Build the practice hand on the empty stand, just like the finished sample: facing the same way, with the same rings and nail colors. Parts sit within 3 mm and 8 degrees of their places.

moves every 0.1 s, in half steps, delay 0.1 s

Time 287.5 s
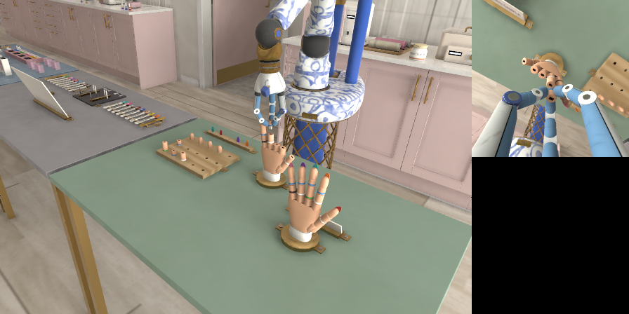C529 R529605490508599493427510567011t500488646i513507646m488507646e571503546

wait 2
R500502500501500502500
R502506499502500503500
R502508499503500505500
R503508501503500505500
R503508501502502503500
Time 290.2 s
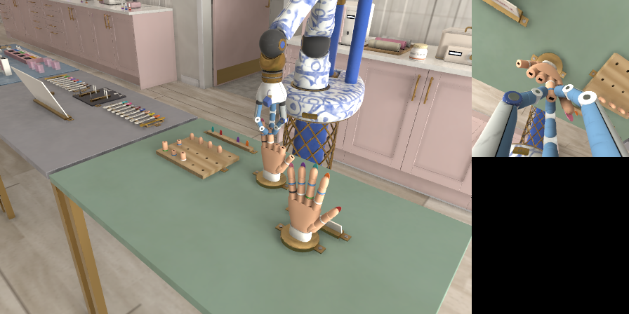C529 R530611489504600496426506567015t500486646i514508647m486508647e572505542

Rt500498500i501501499m499501499
Rt500496500i503502500m497502500
Rt500495500i504502500m496502500
Rt500496500i503501500
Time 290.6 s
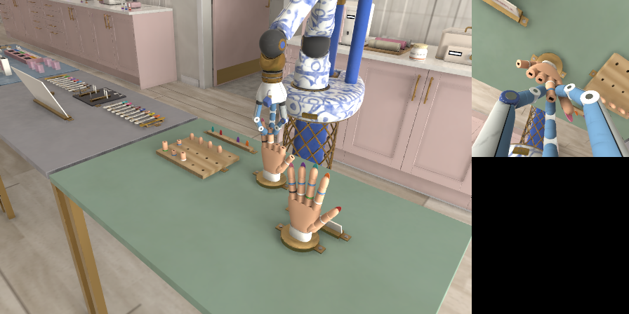C529 R530611489504600496426506567023t500481646i517510646m483510646e572505542

Rm499501500
hold
R500492500
R500484500
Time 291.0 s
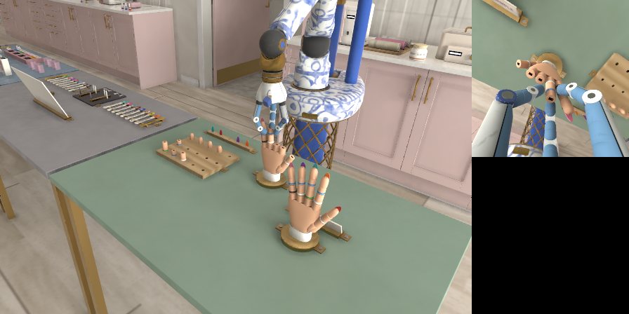C529 R530611489504600496426506567025t500480646i518510646m482511646e572505542

R498470504
R497454507
R491452520500496500500
R485462533501490502500m500499500
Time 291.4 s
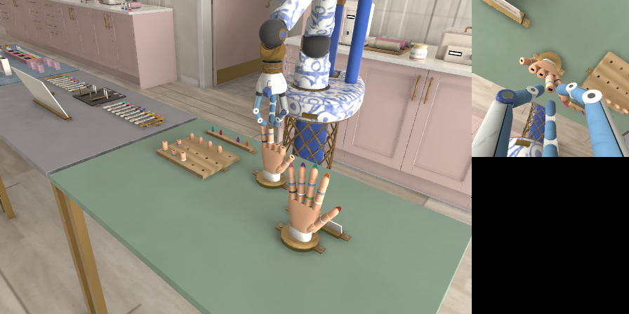C529 R529602491504600495425506566024t500480646i518510646m482511646e573501547

R478480554501486502500t500504500i496498500m504497500
R469498574503482501500
R466514588503478501500t500504500i496498500m504498500
R465526591501476502500i497498499m503498499
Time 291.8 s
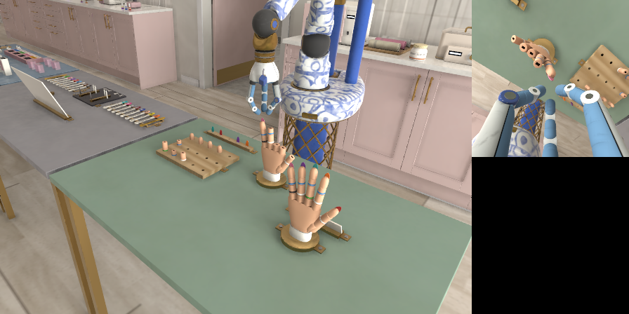C529 R522602509503600497416505554016t500484646i514508646m486508646e570497555

R465536591501476502500t500499500i500499500m501500500
R465540591502476503500t500502499i497498498m504498498
R466544588502476503500t500507497i491495495m509495495
R468550584501478502500t500512495i485492492m515492492
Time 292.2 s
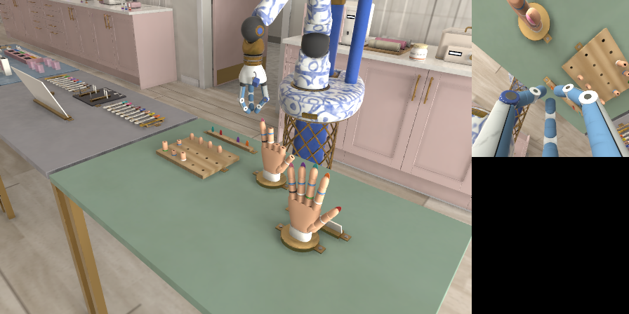C529 R514612528502600497407503538004t500489644i509505643m492505643e564495560

R471558580503480501500m512493493
R472566575504480502500t500494503i506504504m493504504
R477572564502482503500e450524482
R482578554501486502500e442532480
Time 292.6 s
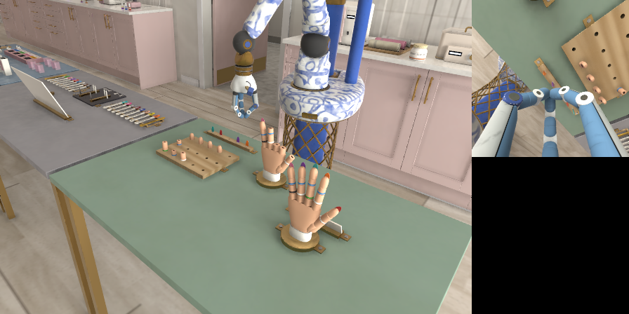C529 R508627543501600499403501524010t500486646i511506646m489506646e554499558

R486576537500490500500t500498501e442536483
R492566521e448534486
R499548510e463526490
R502532503e475516494
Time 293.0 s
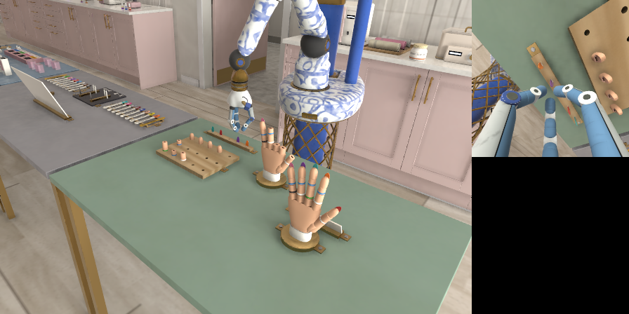C529 R507639547501600499402502521014t500485647i513508646m487507646e543506555

R500516500
hold
hold
hold
hold
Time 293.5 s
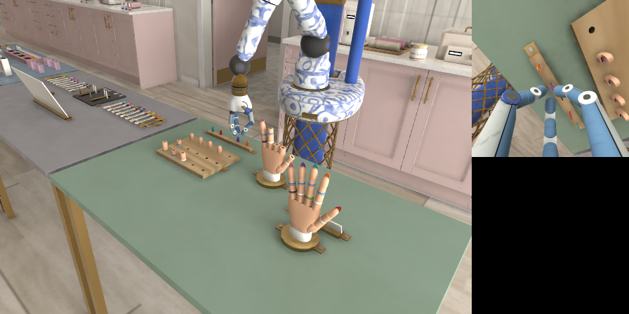C529 R507642547501600499402501521014t500485647i513508646m487507646e541507555

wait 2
R500504500501498502500
R498510501
R498520501
R498524501499500503500
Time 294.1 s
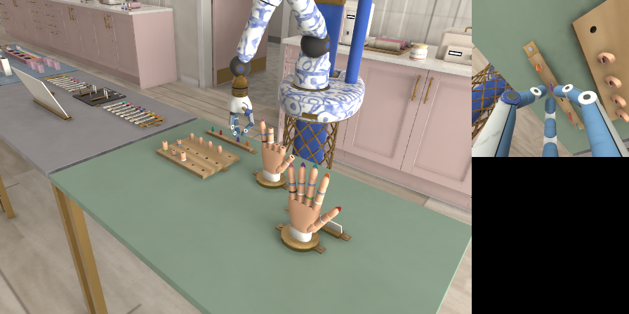C529 R506644547500600499402501520014t500485647i513508646m487507646e540509554

R498520501
R500514500
hold
hold
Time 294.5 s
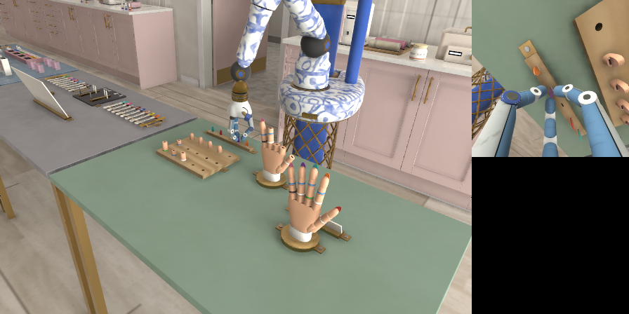C529 R506647547499600499402500520014t500485647i513508646m487507646e537511553

hold
Rt500505500i496498500m504498500
hold
Rt500505500i496498500m504498500
Rt500505500i496497500m504498500
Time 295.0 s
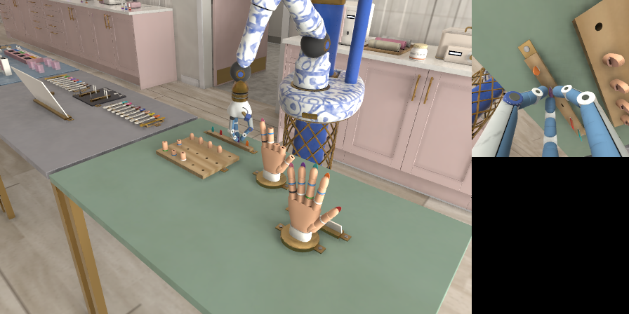C529 R506647547499600499402499520006t500490647i509506646m490506647e537510554

Rt500505500i496497500m504498500
Rt500503500i498498500m504497500
Rt500503498i496497497m504497497
Rt500508495i489494493m510494493
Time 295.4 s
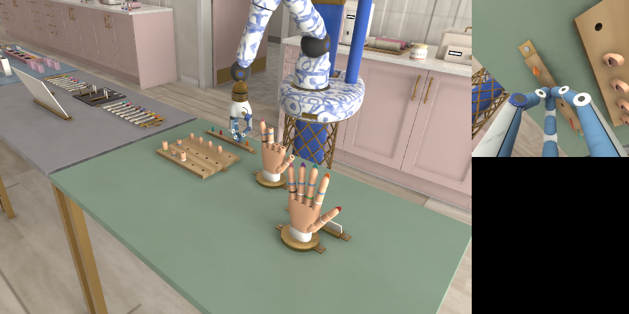C529 R506647547499600499402499520002t500492647i508505647m492504647e537510554

Rt500513492i484491489m516491489
Ri484491489m516492489
hold
Rm515492490
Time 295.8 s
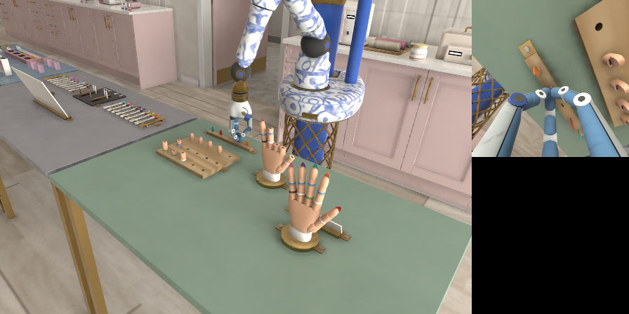C529 R506647547499600499402499520000t500493646i507504646m493504646e537510554

hold
hold
R498492501
R497484499
R494476494
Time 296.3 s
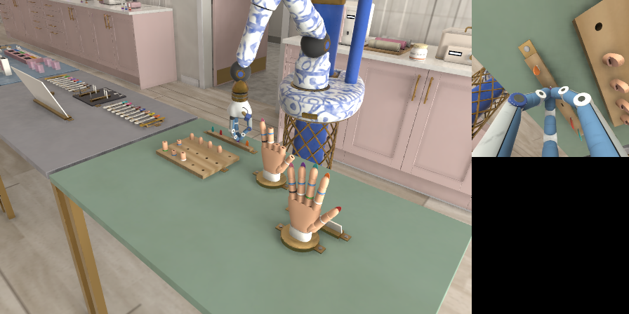C529 R506646547499600499402499520000t500493646i507504646m493503646e538509554

R488472484
R475470468
R463472453
R455478441
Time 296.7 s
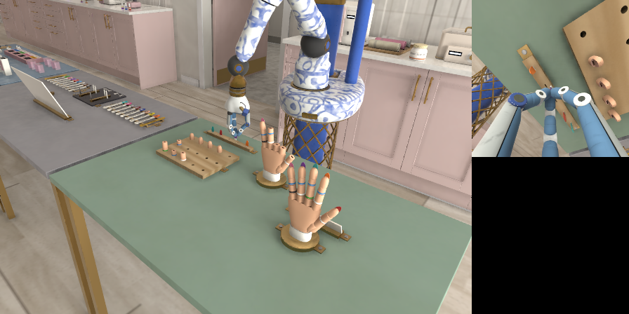C529 R501639541499600499402500520000t500493646i507504646m493504646e543508551

R452482440
R458490449
R467498459500500500500
R479506475
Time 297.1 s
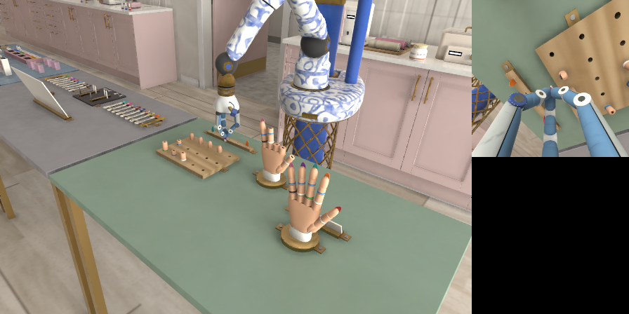C529 R492637530500600500402500521000t500493646i507504646m493504646e542513546

R491510489
R498506497
hold
Ri485490489m515493490
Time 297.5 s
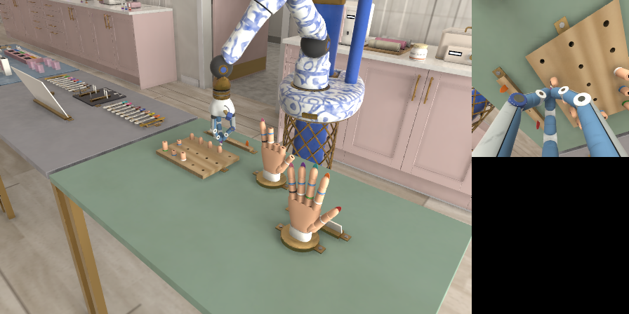C529 R491638528500600499402500521000t500493646i507504646m493504646e541515544

hold
hold
R500500500
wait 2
R498502501501504497500
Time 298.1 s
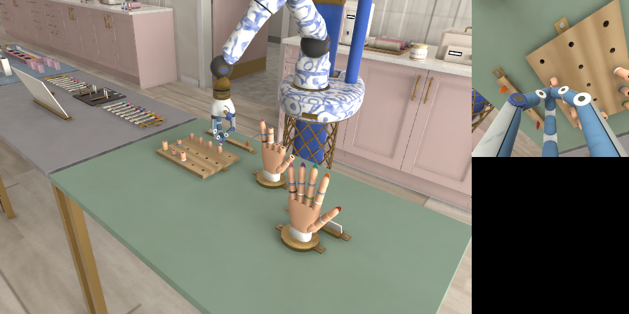C529 R491638528500600499402500521000t500493646i507504646m493504646e541515545

R498506501501510494500
R498508501502510496500
R498508501502506499500
R498508501
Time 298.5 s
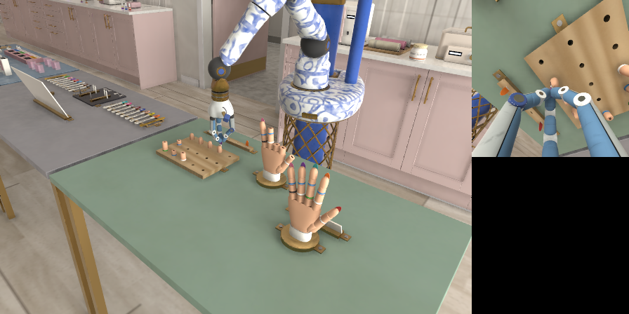C529 R490640528502600501404502527000t500493646i507504646m493504646e540517543

R498508501
R500508500
R499506498
R499506498
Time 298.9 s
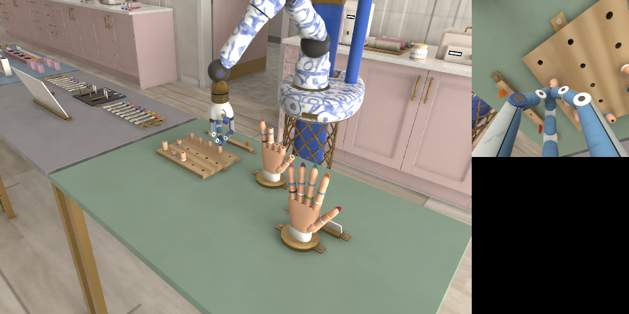C529 R490641528502600501404502527000t500493646i507504646m493504646e539518543

R500504500
R500504500
R500504500
hold
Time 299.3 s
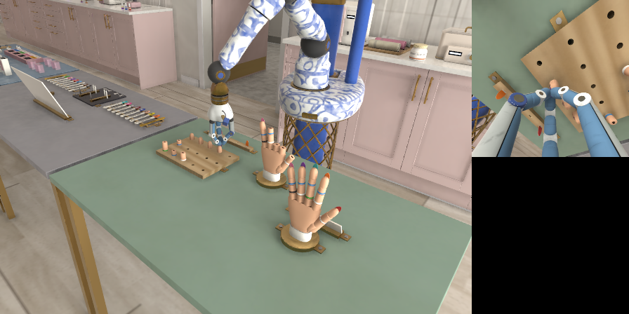C529 R490643528502600501404502527000t500493646i507504646m493504646e539519542

hold
R501500502
hold
hold
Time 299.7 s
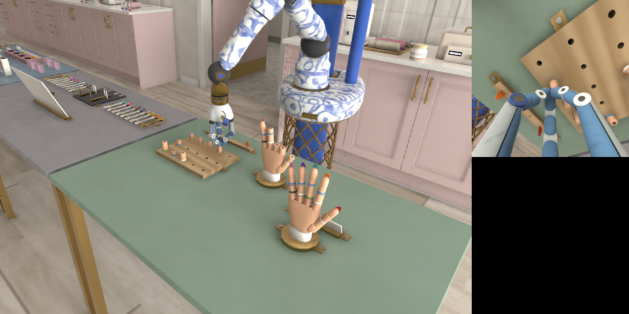C529 R490643528502600501404502527000t500493646i507504646m493504646e539519543

Rm515494491
hold
hold
Rt500506497i492495495m508497496
Rt500499500i499500500m500499500
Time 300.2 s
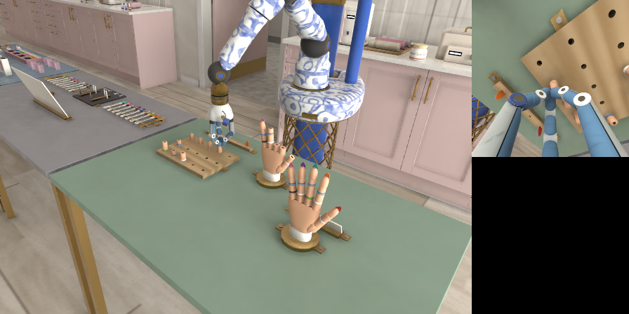C529 R490643528502600501404502527000t500493646i507504646m493504646e539519543

Ri501500500m499500500
Rt500498500i501501500m499501500
Ri502501499m499501499
Rt500498499m498502499
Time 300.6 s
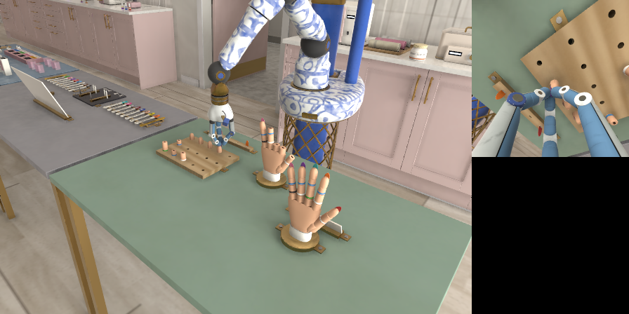C529 R490643528502600501404502527004t500491646i509505646m491504646e539519543

Rt500498500i502501500
Rt500498500i501501500m499501500
R500500500500502500500t500494501i505503501m495503501
R499500498500504500500t500490500i507504500m492505501
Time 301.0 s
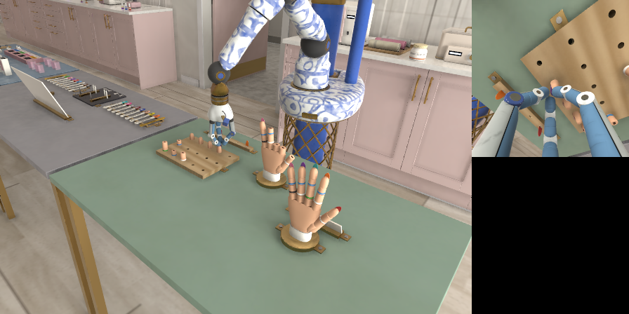C529 R490643528502600501404502527007t500489646i511506646m490506646e539519543

R499500498500510500500
R499500498500516500500t500495500i505503500
R497498499498522501500
R496498498499528503500
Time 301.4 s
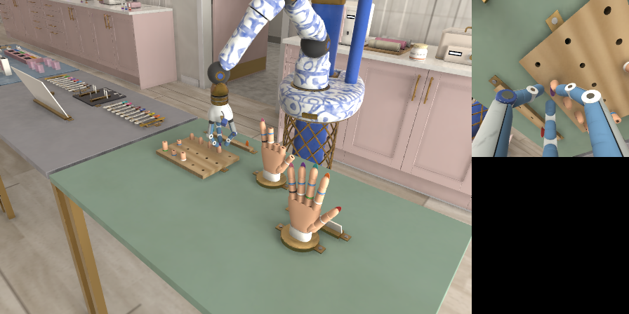C529 R490643528502600500407502536025t500479646i517510646m483510646e539519542

R496498498499532503500
R498498497499534503500
R496498498499530503500
R496498498500524500500
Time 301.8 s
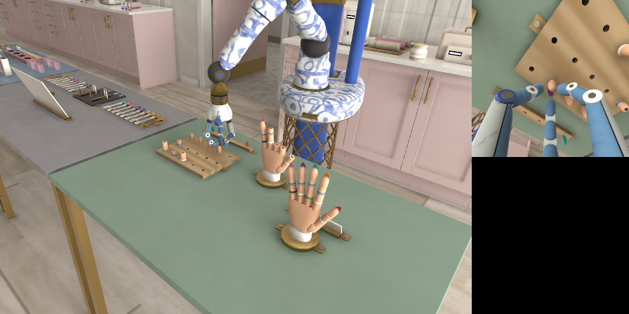C529 R489642527501600499418501557026t500479647i518511646m482511647e541520540

R499498498500518500500
R499498498499512503500
R499498498499508503500
hold
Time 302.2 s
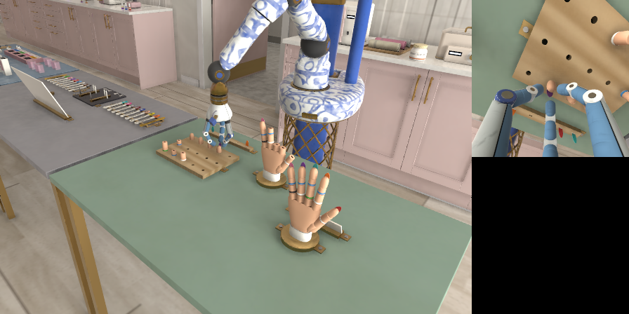C529 R489642527500600499426501567026t500479647i518511646m482511647e542520539

hold
hold
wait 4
R500506500501498497500
R500514500
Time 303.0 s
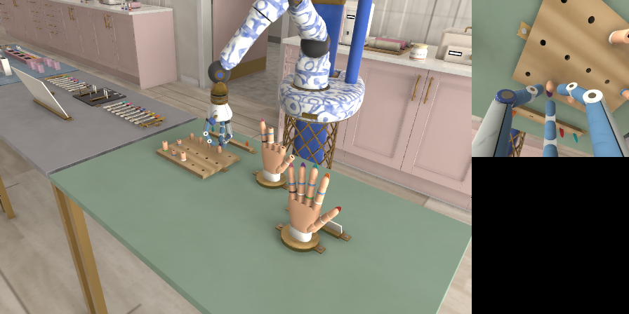C529 R489643527500600499426501567026t500479647i518511646m482511647e541521539

R498524501500498500500
R498530501500498500500
R500526500500498500500
R500518500
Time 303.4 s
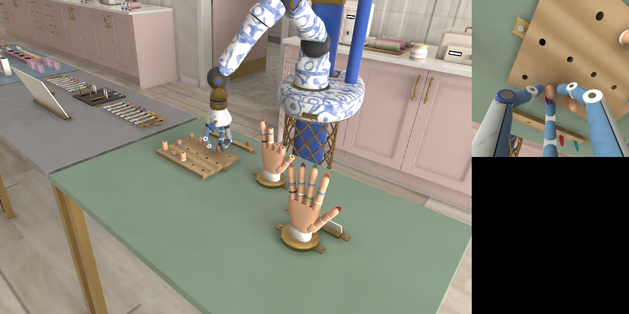C529 R488648527501600499425501566026t500479647i518511646m482511647e539524538

hold
R500502500
Rt500503500i499499500m502499500
Rt500505500i497498500m504498500
Rt500505500
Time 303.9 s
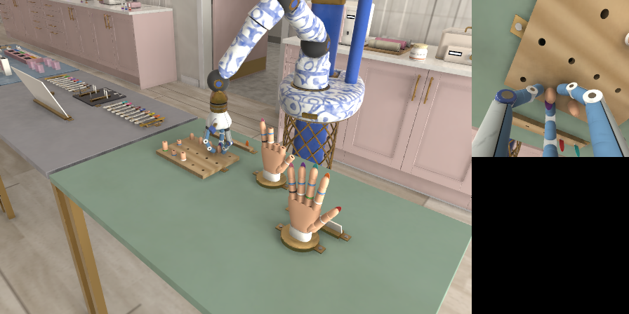C529 R488649527500600499425501566024t500480647i518510646m483510646e538525538

R500500500t500505500i496498500m504497500
Rt500505500i496498500m504497500
Rt500505500m504497500
Rt500503499i497498499m503498499
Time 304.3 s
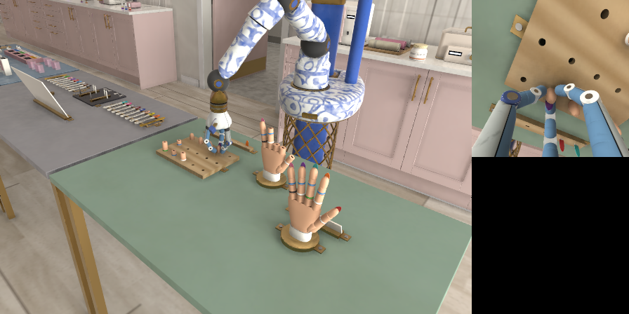C529 R489649527501600499425501566015t500486647i515508647m487508647e538525538

Rt500508495i490494494m511494493
Rt500514492i482490489m518490488
Rt500516491i480489487m520489487
Rt500515492m519490488
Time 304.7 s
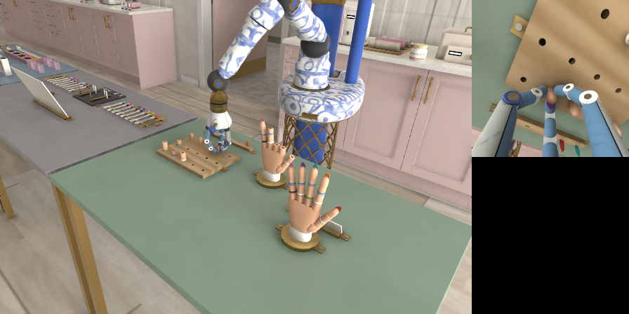C529 R489649527501600499425501566012t500487646i514507646m488506646e538525538

hold
Rm519491488
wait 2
R500490500
R500478500
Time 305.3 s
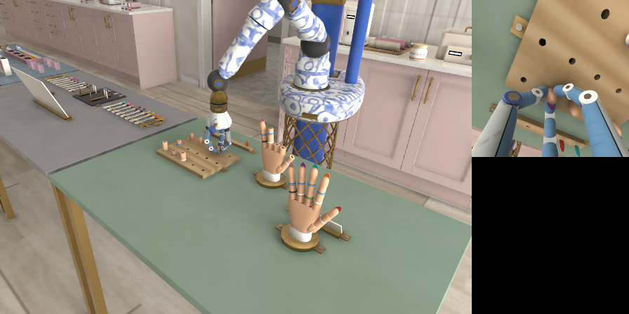C529 R489649526501600499425501566011t500488646i514507646m488506646e539524538

R500462500
R501446497
R505426492
R511410488499500498500
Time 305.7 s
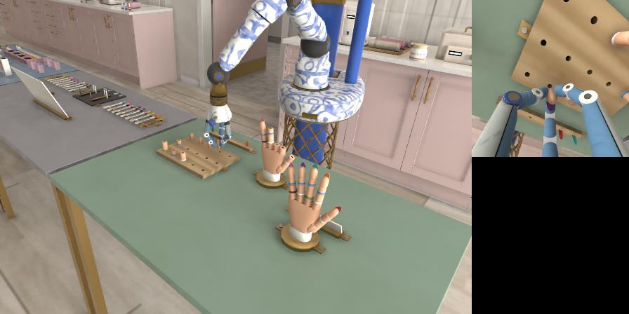C529 R489637526500600499425501566011t500488646i514507646m488506646e544517540

R520406480
R528408473
R537412465501500497500
R544418458498500497500t500513493i480491488m520492488
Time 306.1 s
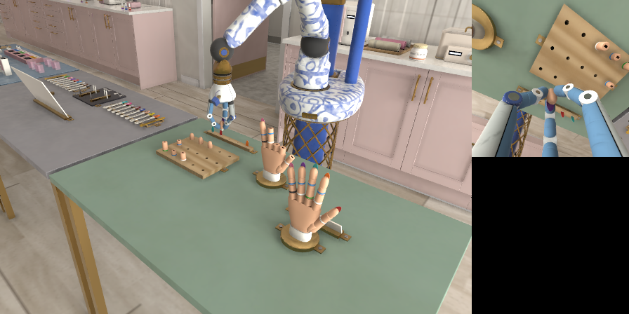C529 R494619522501600498425502566011t500488646i514507646m488506646e555507546

R550426452498500497500
R556436446498500497500
R561444440497500495500
R566450439
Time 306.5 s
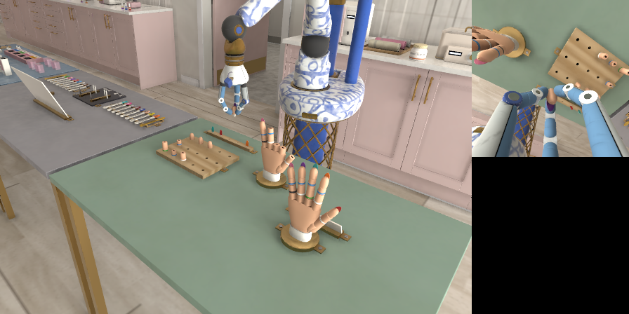C529 R506603511503600496425505566011t500488646i514507646m488507646e565501550

R566456437498502497500
R568464435497502495500
R562478441
R554496451498500497500
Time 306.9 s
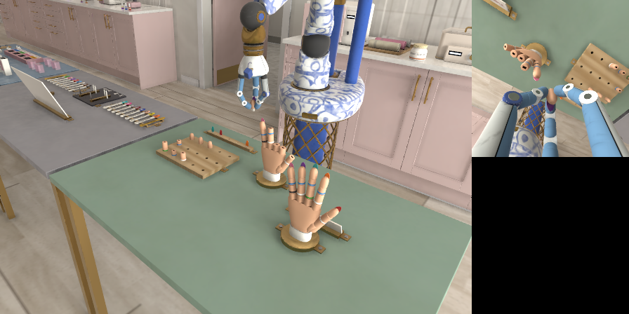C529 R520594497505600494426508567011t500488646i514507646m488507646e572499550

R539516464498500497500
R525528477i479492488
R513528487
R507522496
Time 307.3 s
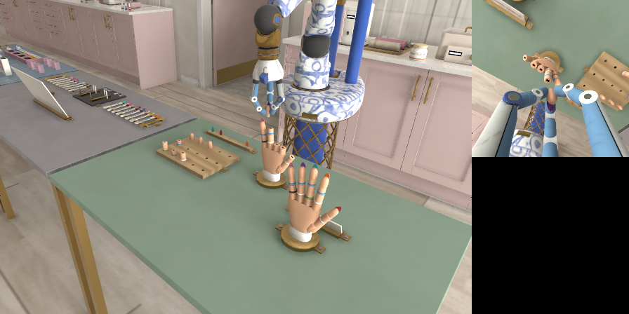C529 R528598490507600494426509567011t500488646i514508646m488507646e574502547

R500512500
hold
R500500500
hold
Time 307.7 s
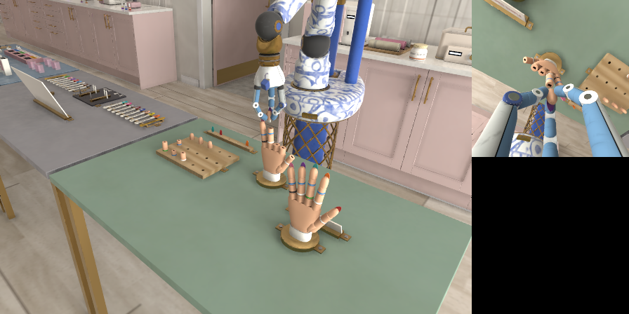C529 R529600490507600493426510566011t500488646i513508646m488507646e573502546

hold
hold
Rm521493488
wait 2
R500502500
R503504501504498502500
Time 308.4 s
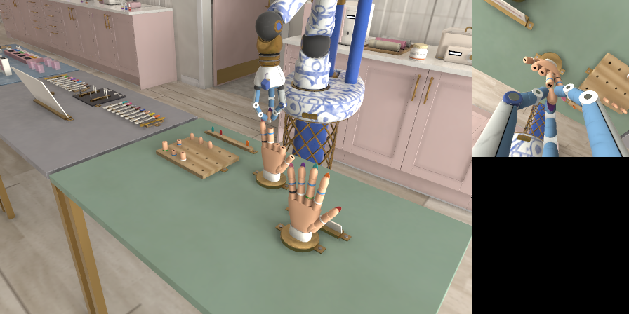C529 R529600490507600493426510566011t500488645i514508646m488507646e573502546

R504506500506496506500
R506506498506496506500
R506506498
R502508499503498501500
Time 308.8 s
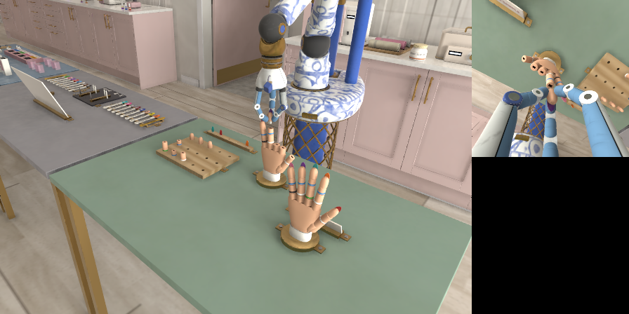C529 R530602490504600497424505565011t500488645i514508646m488507646e575503545

R500510500
R500510500
R500508500t500511494i479492488
R500506500
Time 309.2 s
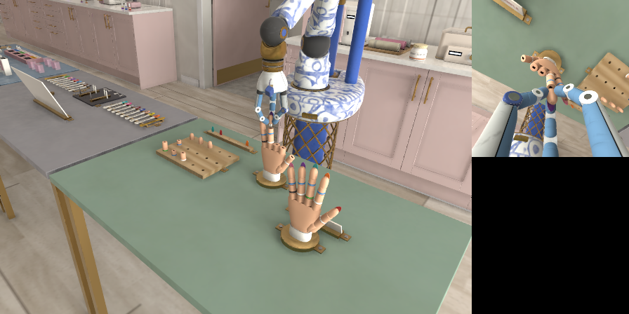C529 R530604490504600498424504564011t500488645i514508646m488507646e575504543

R500504500
R500504500
R500506500
R502506499
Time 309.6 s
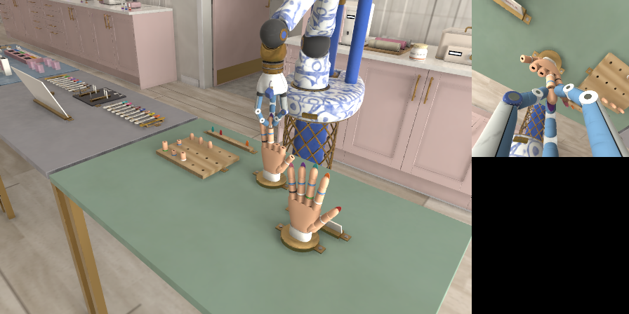C529 R530605490504600498424504564011t500488645i514508646m488507646e575504543

R502506499
R500506500
R499506498
R499506498
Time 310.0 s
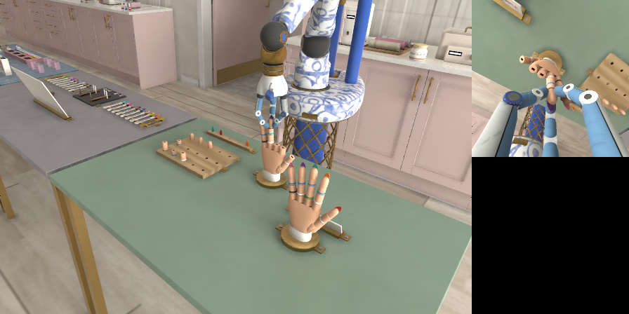C529 R530607489504600498424504564011t500488645i514508646m488507646e575505542

R500504500i478492487
hold
hold
hold
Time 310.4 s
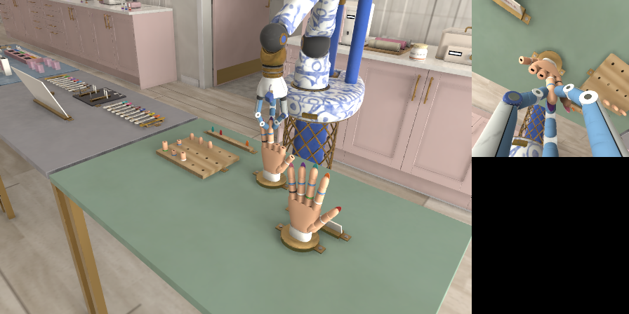C529 R530607489504600498424504564011t500488645i513508646m488507646e575505542

Rt500505497i488496494m511496494
Rt500499500i500499500m501500500
Ri501500500m499500500
Rt500499500i501501500m499501500
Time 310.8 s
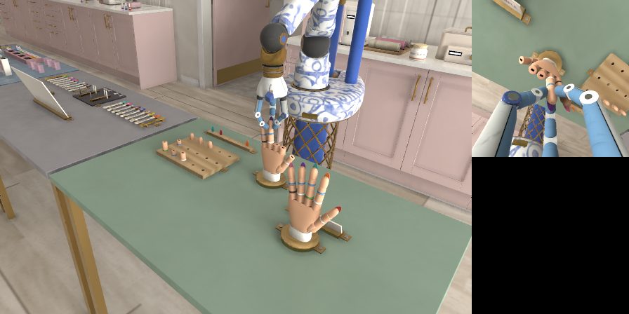C529 R530607489504600498424504564015t500487646i515509646m487508647e575505542

Rt500498500i501501500m499501500
Rt500498500i502501500m498501500
Rt500497500i503501500m497502500
Ri502501500m498501500
Rt500497500i501500500m498501500
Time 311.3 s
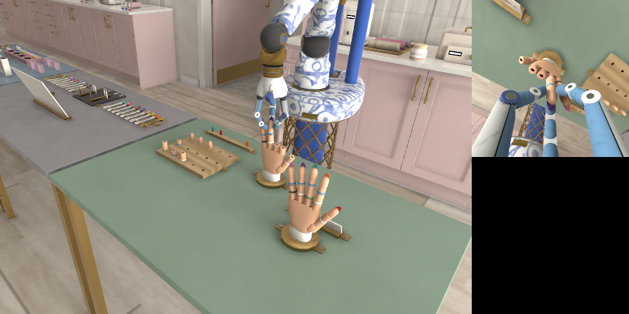C529 R530607489504600498424504564021t500483646i518510646m484510647e575505542

Rt500497500
R500496500t500497501
R500488500
R498476501
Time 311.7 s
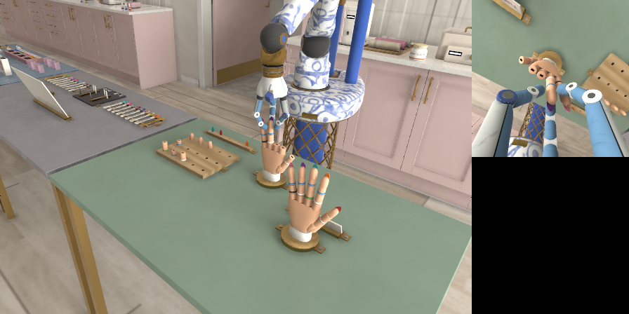C529 R530606489504600498424504564024t500480647i518510646m483510647e575505542

R498464501
R494464502
R487476506
R473492513t500499500m499500500
